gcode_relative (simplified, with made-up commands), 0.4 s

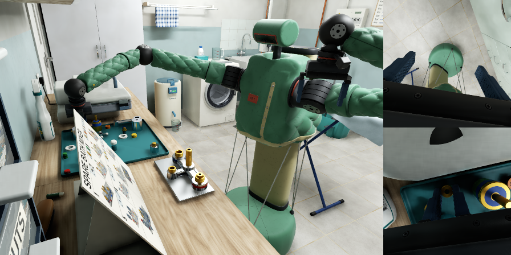R 872 -537 896, -8 -25 -96, -95 30 0, 21. L 417 360 1157, -1 0 -100, 50 -86 0, 110. Base. Camera 1227 622 1384, -63 -66 -41, -73 68 2

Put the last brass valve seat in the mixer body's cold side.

T1 G91 G1 X-13.6 Y41.7 Z53.8 A-0.4 B-0.2 C7.1 S0.0
T2 G91 G1 X-0.2 Y-0.3 Z0.2
